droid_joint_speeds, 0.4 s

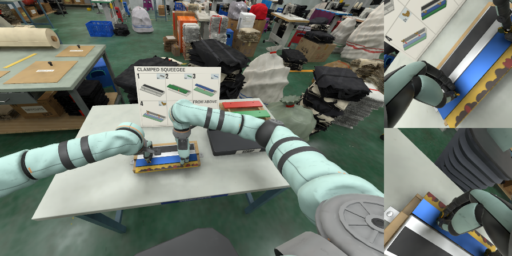R joints 63 40 -56 94 131 -121 -58, 433 -120 60, 23 -7 -97, -92 30 -24, 4, tips 16 33 103, 18 51 104, 3 49 104. L joints 75 37 -74 104 80 -91 96, 463 21 61, -24 6 -97, -93 27 25, 1, tips 10 -36 102, 17 -48 104, 4 -51 104. Torso joints 240. Base. Camera 141 -28 565, 63 -25 -73, -32 -95 4

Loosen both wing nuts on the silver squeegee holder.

[0.05, 0.03, -0.02, -0.01, 0.09, 0.00, -0.01, 0.93, 0.007, -0.002, -0.001, -0.001, 0.007, 0.001, 0.000, -0.001, -0.003, 0.02, 0.01, 0.00, 0.05, -0.01, -0.06, 0.13, 0.81, -0.002, 0.022, 0.006, 0.000, -0.014, 0.004, -0.002, -0.006, 0.003, 0.001, 0.000, 0.000, 0.000]
